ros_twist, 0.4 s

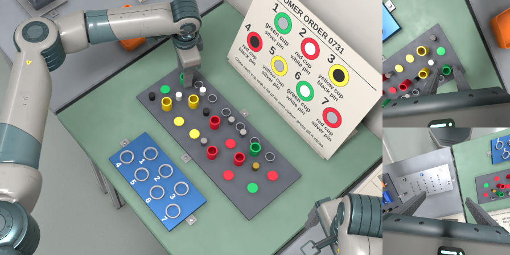R 662 38 217, 0 0 -100, 0 100 0, 128. L 548 642 37, 0 0 -100, 0 100 0, 42. Camera 323 -109 1267, 14 43 -89, 96 -30 1

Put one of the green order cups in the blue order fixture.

right_twist: {linear: {x: 0.000, y: 0.000, z: 0.000}, angular: {x: 0.00, y: 0.00, z: 0.00}}
right_gripper: {position: 0.128}
left_twist: {linear: {x: 0.001, y: 0.000, z: -0.009}, angular: {x: 0.00, y: 0.00, z: 0.00}}
left_gripper: {position: 0.042}
